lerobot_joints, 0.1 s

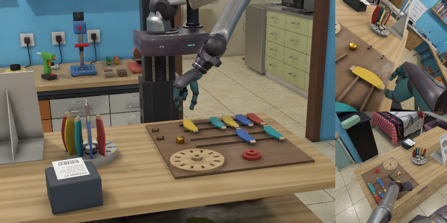R joints -66 73 -56 117 41 34 81, 414 -3 67, 2 0 -100, 1 -100 0, 14, tips 15 26 124, 15 68 125, 6 44 74, -10 40 66, -21 39 59. Torso joints 830. Base. Camera 1966 -395 561, -93 20 -30, 21 98 -3
{"j1.pos": -66.0, "j2.pos": 73.4, "j3.pos": -56.4, "j4.pos": 116.5, "j5.pos": 40.9, "j6.pos": 33.7, "j7.pos": 81.1, "grip.pos": 15, "thumb_x.pos": 15.0, "thumb_y.pos": 26.2, "thumb_z.pos": 124.4, "index_x.pos": 15.0, "index_y.pos": 67.6, "index_z.pos": 125.3, "middle_x.pos": 6.1, "middle_y.pos": 43.7, "middle_z.pos": 74.2, "ring_x.pos": -9.5, "ring_y.pos": 39.8, "ring_z.pos": 66.3, "little_x.pos": -21.2, "little_y.pos": 39.4, "little_z.pos": 59.2, "t1.pos": 829.7, "forward.pos": 0.0, "left.pos": 0.0, "turn_left.pos": 0.0}

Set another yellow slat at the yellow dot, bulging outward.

{"j1.pos": -65.6, "j2.pos": 74.2, "j3.pos": -55.5, "j4.pos": 116.2, "j5.pos": 41.4, "j6.pos": 33.0, "j7.pos": 81.2, "grip.pos": 15, "thumb_x.pos": 15.0, "thumb_y.pos": 26.0, "thumb_z.pos": 124.3, "index_x.pos": 14.7, "index_y.pos": 67.3, "index_z.pos": 125.0, "middle_x.pos": 6.0, "middle_y.pos": 43.8, "middle_z.pos": 74.5, "ring_x.pos": -9.6, "ring_y.pos": 39.9, "ring_z.pos": 66.4, "little_x.pos": -21.0, "little_y.pos": 39.3, "little_z.pos": 59.2, "t1.pos": 829.6, "forward.pos": 0.0, "left.pos": 0.1, "turn_left.pos": 0.0}
